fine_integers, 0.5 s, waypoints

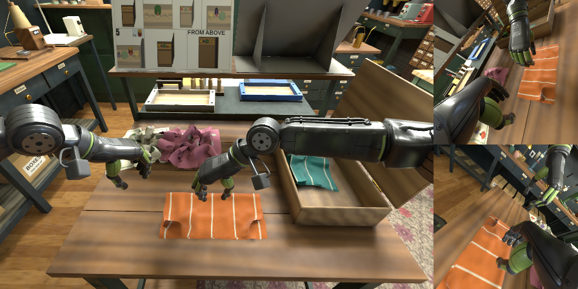R 427 17 89, 1 0 -100, 1 100 0, 36, tips 15 21 124, 21 72 125, 4 73 125, -12 73 122, -28 75 109. L 429 213 154, 2 1 -100, -70 71 -1, 36, tips 15 -21 125, 21 -72 125, 4 -72 125, -13 -73 122, -27 -75 109. Base. Head 0 40. Camera 108 15 538, 76 -1 -65, 0 -100 1
42653,1711,8899,188,31322,-12,3642,1510,2113,12422,2123,7241,12502,387,7269,12517,-1234,7289,12171,-2756,7488,10905,42946,21330,15397,-11860,28910,-5,3582,1489,-2121,12459,2129,-7178,12491,406,-7227,12546,-1257,-7308,12186,-2748,-7512,10927,0,0,0,-7,6994

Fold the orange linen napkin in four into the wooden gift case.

42311,1613,6420,57,31334,-180,5408,1510,1213,12422,2123,8141,12502,387,8169,12517,-1234,8189,12171,-2787,8443,10919,42949,21336,15414,-11863,28905,-14,3622,1516,-2110,12477,2130,-7175,12489,405,-7236,12525,-1247,-7253,12194,-2740,-7510,10929,-6,0,1,-7,7001
